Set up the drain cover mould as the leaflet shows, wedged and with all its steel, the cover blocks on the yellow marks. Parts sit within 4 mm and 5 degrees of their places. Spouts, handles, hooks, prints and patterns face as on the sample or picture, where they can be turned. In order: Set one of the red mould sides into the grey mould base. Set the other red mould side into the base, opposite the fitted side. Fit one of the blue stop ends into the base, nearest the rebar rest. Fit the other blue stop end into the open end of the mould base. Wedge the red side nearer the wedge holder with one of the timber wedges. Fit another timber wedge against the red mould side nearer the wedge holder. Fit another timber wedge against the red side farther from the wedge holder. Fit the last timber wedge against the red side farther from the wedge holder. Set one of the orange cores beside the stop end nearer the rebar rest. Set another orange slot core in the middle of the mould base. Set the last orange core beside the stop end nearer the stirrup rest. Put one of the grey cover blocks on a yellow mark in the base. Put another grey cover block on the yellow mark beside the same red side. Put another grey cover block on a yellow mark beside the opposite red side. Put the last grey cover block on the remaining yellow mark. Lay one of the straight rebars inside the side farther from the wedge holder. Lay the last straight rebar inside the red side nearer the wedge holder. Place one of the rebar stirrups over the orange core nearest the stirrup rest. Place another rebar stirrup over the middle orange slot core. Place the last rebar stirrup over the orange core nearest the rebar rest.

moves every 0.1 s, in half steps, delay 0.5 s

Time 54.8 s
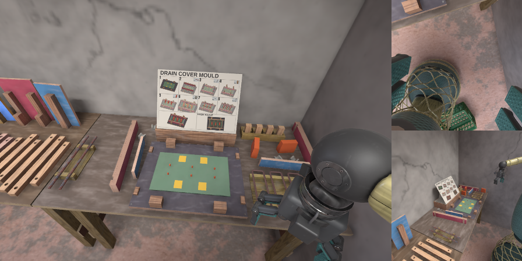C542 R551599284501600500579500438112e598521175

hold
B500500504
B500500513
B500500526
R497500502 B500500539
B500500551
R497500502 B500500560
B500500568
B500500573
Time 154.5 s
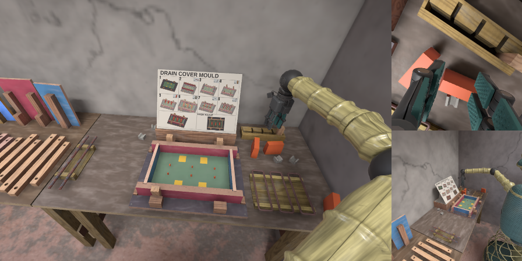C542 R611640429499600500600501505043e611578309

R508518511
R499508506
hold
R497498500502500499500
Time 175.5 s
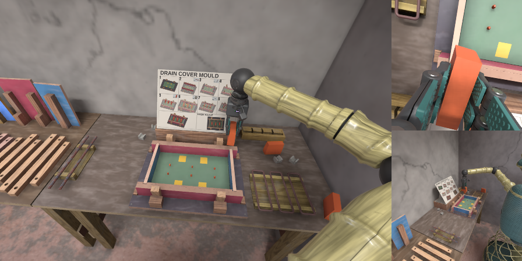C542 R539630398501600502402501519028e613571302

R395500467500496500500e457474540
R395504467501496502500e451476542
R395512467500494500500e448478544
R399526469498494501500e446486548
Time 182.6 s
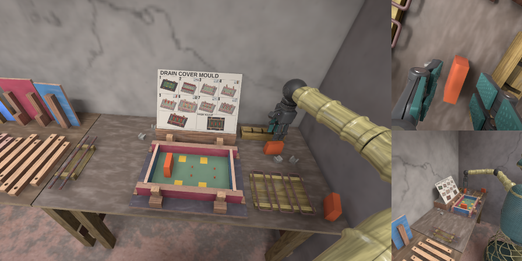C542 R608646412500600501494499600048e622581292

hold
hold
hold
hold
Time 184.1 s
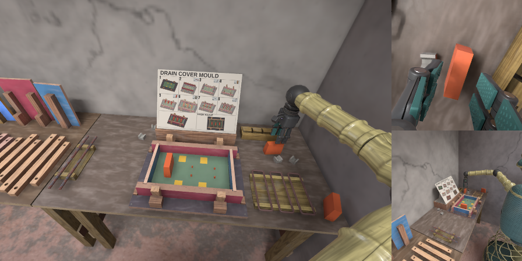C542 R610652413500600501494499600048e622583294

R499524498e504516499
R499506498
hold
R497498500500500500473
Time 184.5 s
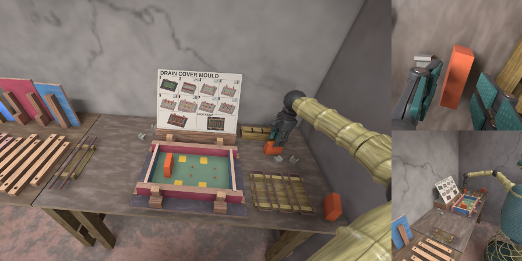C542 R610661414500600501494499600048e621585295

hold
hold
hold
hold
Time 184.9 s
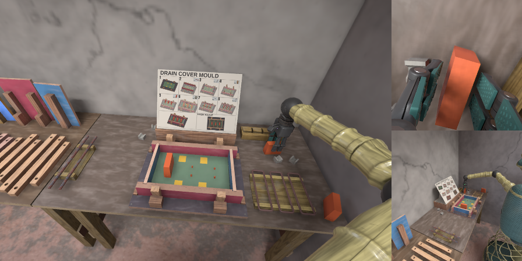C542 R610666414500600501494499600048e622587295

hold
R499486498
R497468500
R492440496502502499500
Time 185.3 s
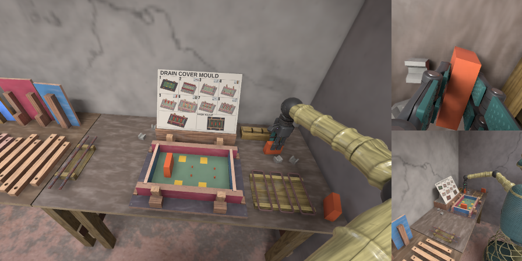C542 R610666414500600501494499600027e622587295

R482416493502506499500
R463406488500514500500
R443410481498524501500e499472486
R422426474498538501500e499474486
R409448469498548501500e499478488
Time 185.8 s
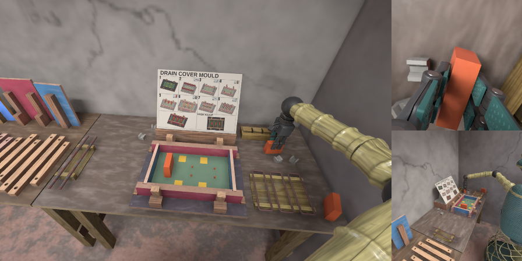C542 R610660413500600501495499600028e622585294

R399466466498552501500e497478492
R395480464498552501500e495480496
R394490462498552501500e493480500
R394496462498550501500e491480504
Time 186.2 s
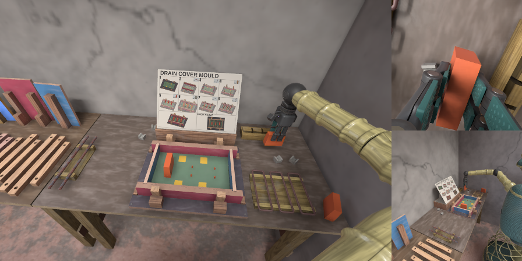C542 R601644410500600502508498600028e622579291

R391498462498550501500e487476510
R392500464498548501500e485476514
R392498464498548501500e482474516
R391498462498548501500e477468520
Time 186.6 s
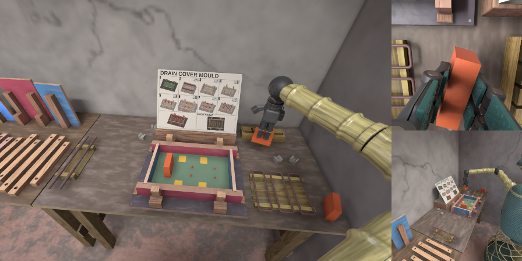C542 R580638403500600502545498589028e621574289

R392498464500548503500e474466522
R392498464501550502500e469462526
R394500462500550500500e466464531
R394504462498550501500e461462535
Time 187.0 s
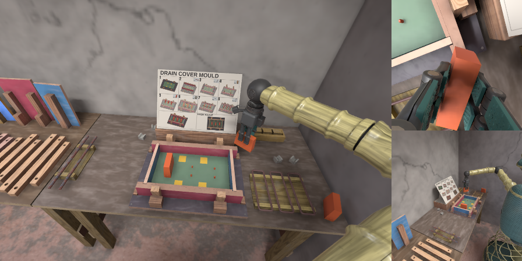C542 R558638395501600501574499567028e618569292

R392512464498550501500e456462538
R395518464500548503500
R407530467500538503500
R424540472498528501500e457482543
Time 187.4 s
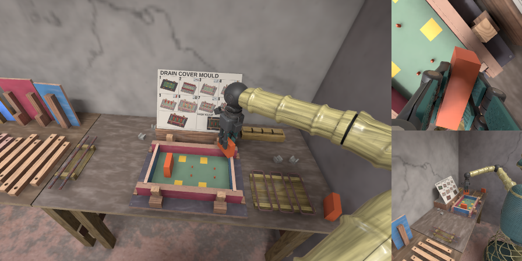C542 R535638388501600502593499537028e611561297

R447550483498518501500e469498539
R468548491500508500500e482506529
R485536494
R492522496
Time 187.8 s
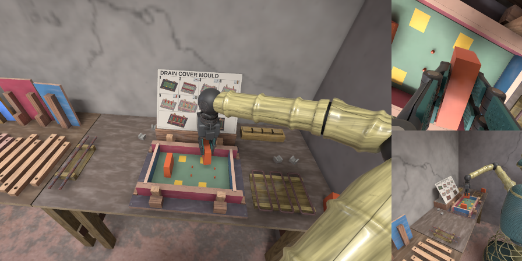C542 R511642379500600502600500500028e601553306

R497508500
hold
hold
hold
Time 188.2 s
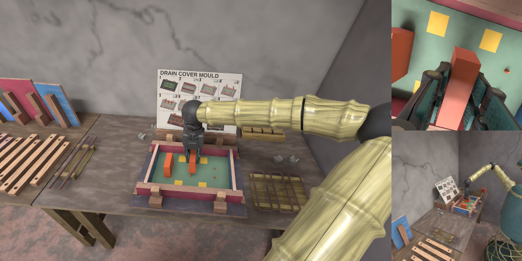C542 R503651377501600501600499491028e596553312

hold
R499500498
hold
hold
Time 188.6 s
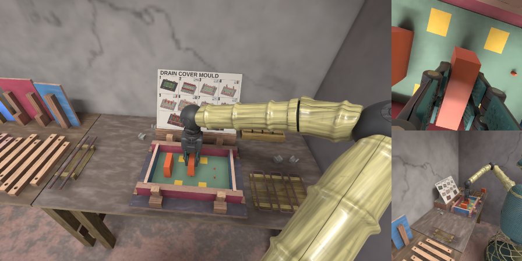C542 R503653377500600501600500491028e596553313

hold
R499510498
R500520497
R502526499
R500524500
R498520501
R498512501
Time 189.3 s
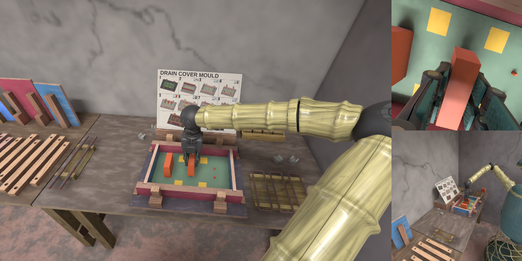C542 R503654377500600501600500491028e596554313

R500504500
R499502498501500502504
hold
hold
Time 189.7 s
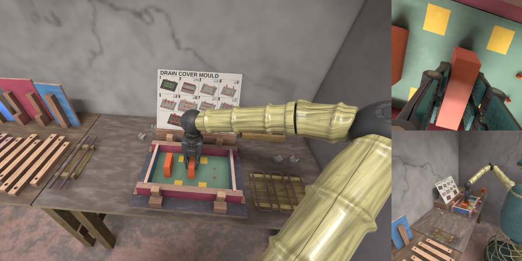C542 R503659376500600501600500492028e595555315

hold
hold
R500498500500500500500
hold
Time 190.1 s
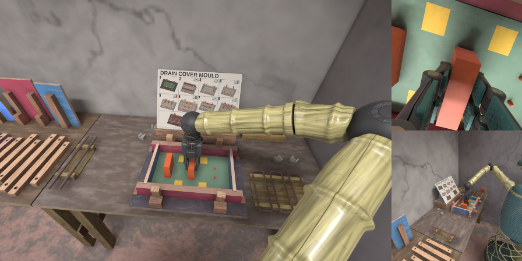C542 R503660376500600501600500492028e595555315

hold
hold
R497500500500500500512
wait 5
R500498500
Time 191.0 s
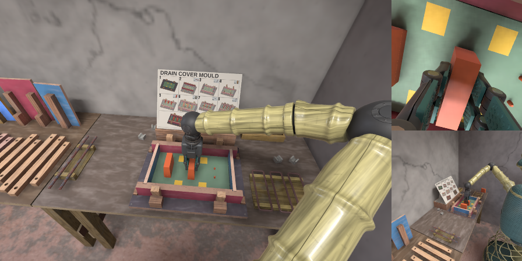C542 R503660376500600501600500492037e595555315

R500490500e502492499
R500476500e500478500
R500464500e500464500
R499454498e500456500
R499446498e500452497
R500446500e500452497
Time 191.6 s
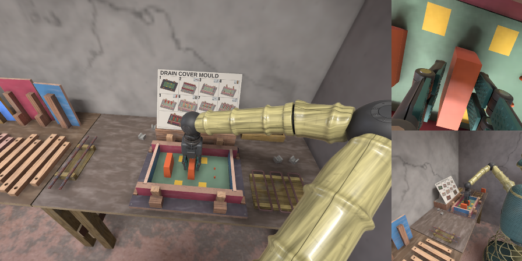C542 R503659376500600501600500492040e595555315

R500452500e499454498
R498458501e498456501
R498460501e498458501
R500460500e500460500
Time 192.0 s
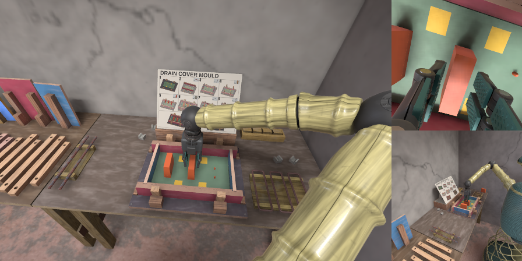C542 R503650376500600501600500492040e595546315

R499458498e500460500
R499458498e500458500
R500460500e498460501
R500460500e500460500
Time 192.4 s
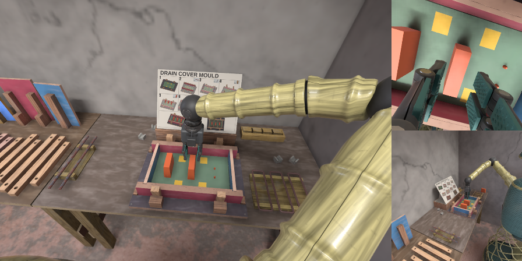C542 R503641377500600501600500492040e595536315

R500460500e500460500
R497460500e498460501
R497462500e500462503
R498468501e501464504
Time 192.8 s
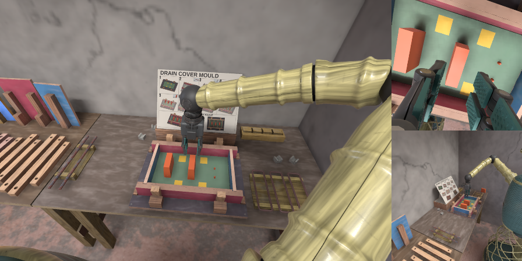C542 R503631376500600501600500492040e595527314

R500480500e501472504
hold
R499498498
hold
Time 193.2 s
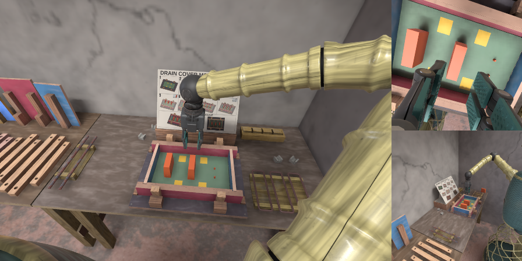C542 R503624376500600501600500492040e595519315

hold
hold
B500500502
B500500512
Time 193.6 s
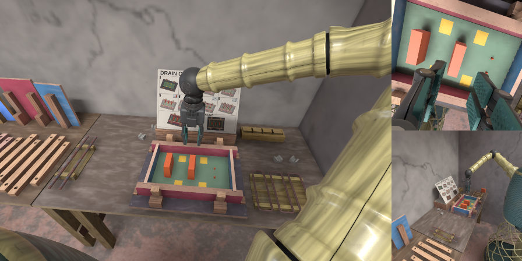C542 R503620376500600501600500492040e595515315

B500500529
B500500546
R492500503 B500500556
B500500559
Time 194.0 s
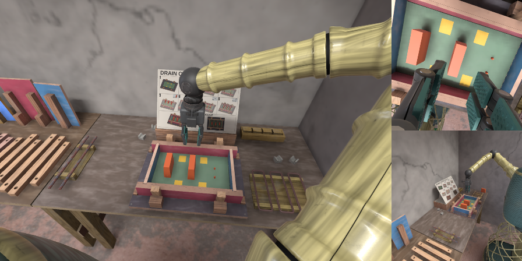C542 R503620376500600501600500492040e595515315

B500500553
B500500540
R503498498 B500500521
hold
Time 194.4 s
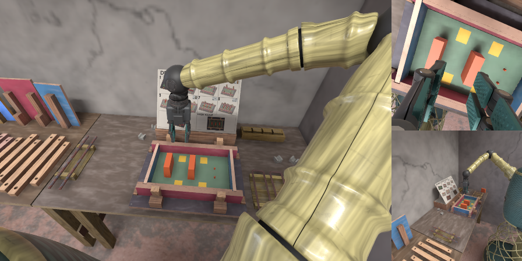C542 R484620382500600501600500504040e583515332

R504498499
hold
hold
hold
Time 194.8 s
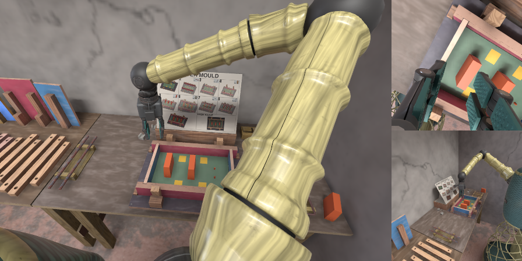C542 R464620384500600501599499516040e568515347

hold
R512500496500500500508
R527502492
R551506484
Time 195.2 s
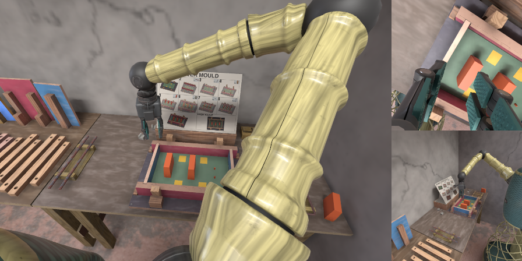C542 R464620384500600501599500516040e569515347

R573508477500502500500e571526459
R591510474500504500500e589536445
R599512472500506500500e593540434
R601512471500508500500e594546426
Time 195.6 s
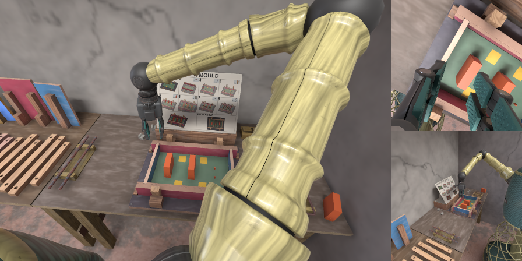C542 R467620384500600501599500516048e571516345

R601510468499510498500e594556422
R601510468499512498500e590564417
R601512471499512498500e588576411
R598512471500512497500e582592410
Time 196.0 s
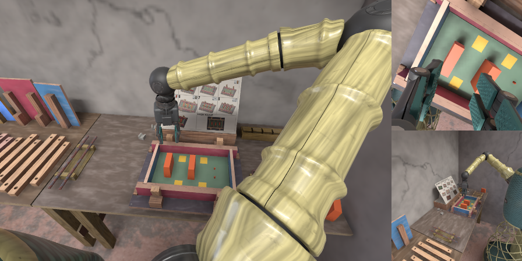C542 R488623378499600501599501512048e589522334

R595510473500512497500
R589510475499510498500
R583510477498508497500
R579510478499510496500
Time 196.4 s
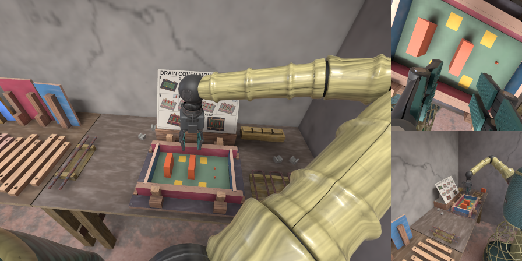C542 R510625371499600501600501504048e610537315

R576508478500510497500
R578508476499510498500e518622421
R586510475499510498500e510604414
R602510473499512496500e505608404
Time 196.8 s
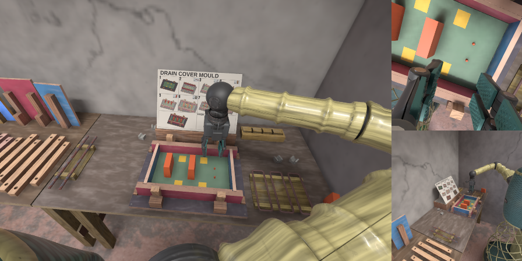C542 R527627367499600501600501497048e624562295

R605510470500512497500e496610402
R604510472499512498500e489594413
R605512473499512498500e484580416
R604512472499512496500e484566422
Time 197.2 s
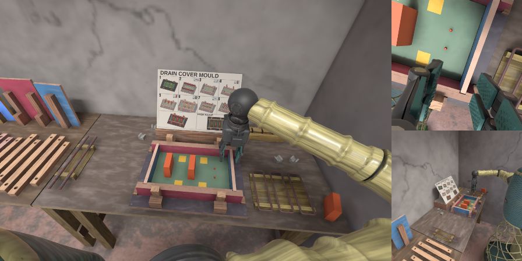C542 R547630361499600501599501489048e629590277

R604510469499512496500e483554428
R605510470499514498500e482546433
R605510473499514498500e484536439
R604512472499512498500e485528444
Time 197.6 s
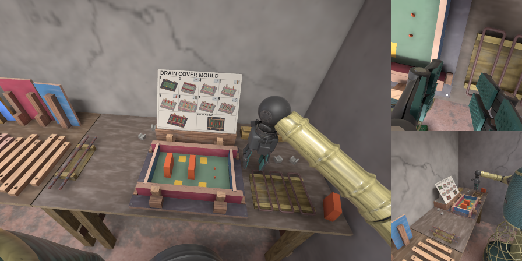C542 R569632355499600501598501481048e626612257

R604510472500512497500e486522448
R604508472499512496500e488516454
R607510472499512496500e489512458
R605512473499512498500e489508463
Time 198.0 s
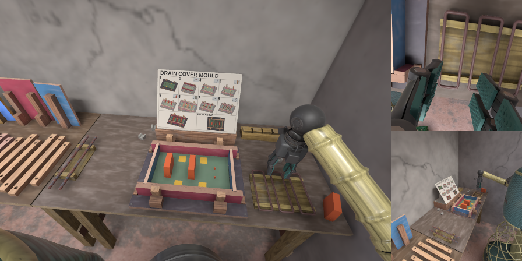C542 R588635349499600501596501472048e622623242

R604516472499510498500e492504466
R601520471500508497500e493502468
R597524472500506497500e501482464
R588528476500504497500e511452459
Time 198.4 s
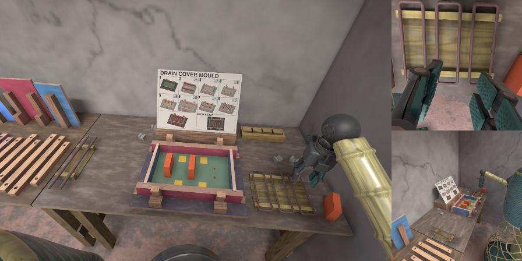C542 R610637343500600501593501464048e619627232

R568530481e517438460
R548532487e515444466
R527526492e510456477
R509518496e508466487
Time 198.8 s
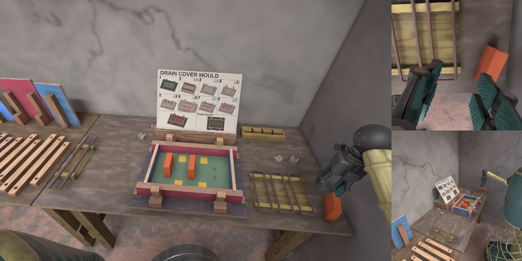C542 R634643336499600501591501458048e618627225

R499508498e505480494
hold
hold
hold
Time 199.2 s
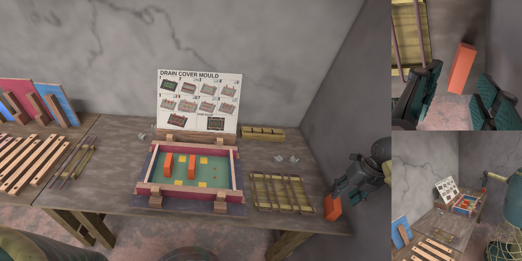C542 R644650334499600500591501458048e620616217

hold
hold
hold
R493498500
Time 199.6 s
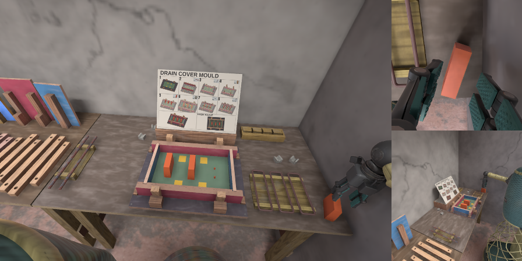C542 R644651334500600501591500458048e621613216

R493498500
hold
hold
hold
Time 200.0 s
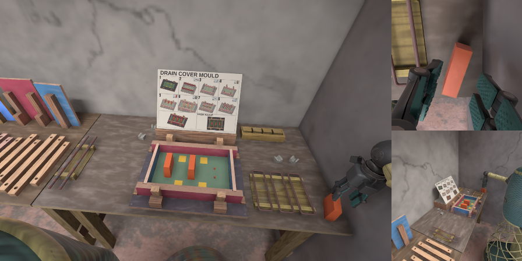C542 R644651334500600501591500458048e621613216

R501514502500502500500
R504524502500504500500
R504530502
R503534500
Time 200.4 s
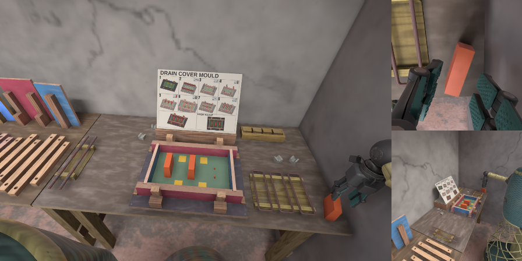C542 R643650334500600501591500458048e621613216

R503552500e496514505
R503564500e495516504
R500552500e497512502
R500528500e498508504
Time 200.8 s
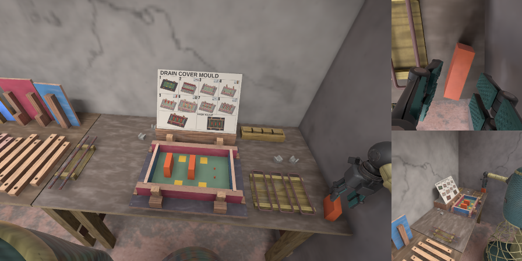C542 R643655334500600501590500456048e621613216

R500510500e500504503
hold
hold
R496498498500500500473
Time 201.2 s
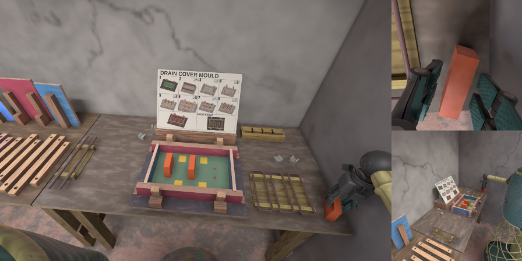C542 R644666334500600500590500456048e620616216

hold
hold
hold
hold
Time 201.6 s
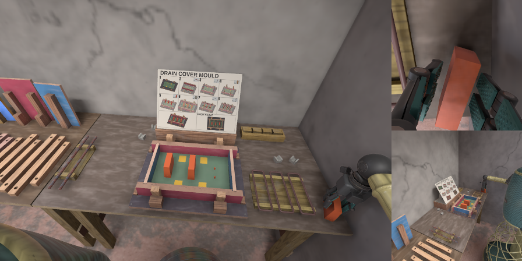C542 R644667335500600501590500456048e620616216

hold
R497498500500500500504
R497496500
R496484501
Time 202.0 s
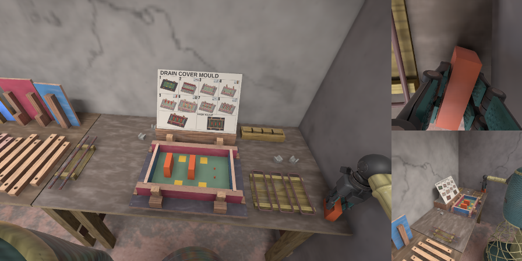C542 R644667334500600501590500456028e620616215

R494468499
R488444501e505492514
R481422504e508490517
R464412512499498498500
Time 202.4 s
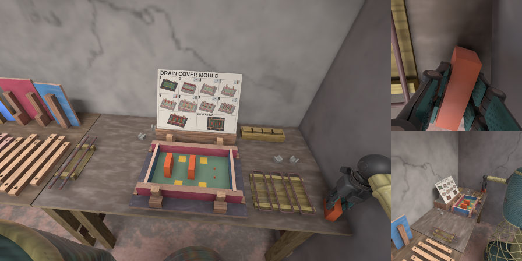C542 R644667334500600501590500456028e620616215

R445412517499496498500e524444522
R424424525500492500500e531412524
R407444530498490501500e526432531
R397464533498490501500e518468544
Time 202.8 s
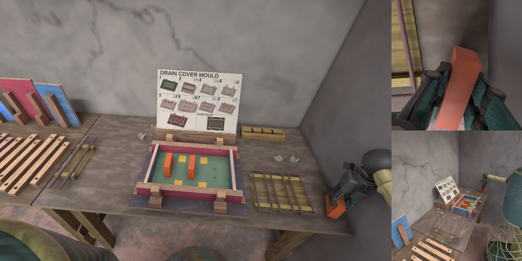C542 R643656335500600501590500456028e621614216

R392480536500490500500e513488548
R395492537501490502500e512492549
R397496536500490503500e513486553
R398500537500490503500e512484559
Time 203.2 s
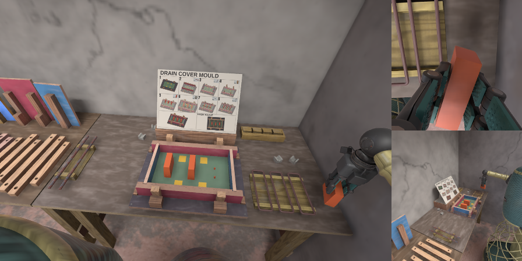C542 R629641340501600500592499461028e625601220

R398502537498490501500e513480560
R398504537501490502500e509480566
R401504538501490502500e507482570
R401502538500490503500e507476575
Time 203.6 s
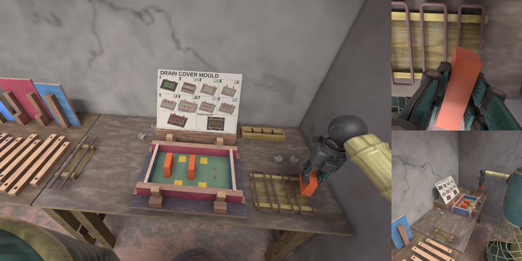C542 R606638347501600501595499468028e628598230

R403502538500492503500
R402504536501492502500
R404504535501490502500
R402504536500490503500
